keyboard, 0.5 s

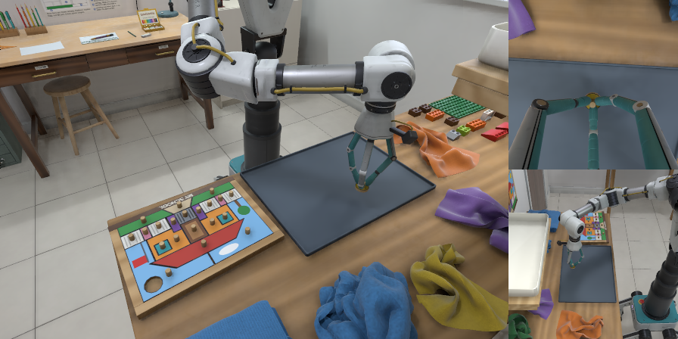R 266 501 553, 4 100 -4, -100 4 -5, 6, tips 0 -11 198, 8 5 199, -8 5 199. Base. Camera 1288, -1 64 77, 100 1 0

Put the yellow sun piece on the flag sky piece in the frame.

> a108 s56 x4
